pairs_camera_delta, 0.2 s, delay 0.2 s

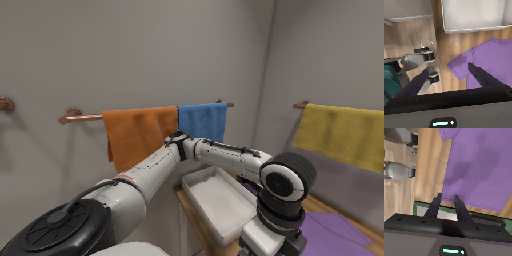R 387 383 90, 0 95 31, 85 -17 50, 40. L 152 321 286, 0 95 31, 85 -16 50, 128. Base. Head 58 18. Camera 1285, 0 -95 -31

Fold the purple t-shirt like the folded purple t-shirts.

R: position x=+0 y=+0 z=+0 rotation rx=+0.1 ry=+0.0 rz=+0.1 | L: position x=+0 y=+0 z=-1 rotation rx=+0.1 ry=+0.0 rz=+0.0 | base forward=+0 left=+0 turn_left=-3.6
